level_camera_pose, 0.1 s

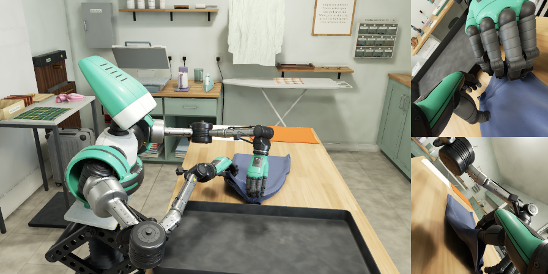R 88 635 1200, 50 77 39, 35 -59 73, 0, tips 15 50 123, 22 62 126, 4 60 126, -13 54 122, -28 56 109. L 186 671 1166, 8 98 20, 36 -22 91, 62, tips 15 -8 124, 21 -85 126, 4 -85 125, -13 -86 121, -28 -87 109. Base. Camera 879, 0 37 93, 100 0 0
R522659550550577539535441573000t500500500i500500500m500500500r500500500l500500500 L547668542508598520536478591062t500500500i500500500m500500500r500500500l500500500 B500500500

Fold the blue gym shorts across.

Rt504528484i498481493m501490495 L546667540509597521537477590062
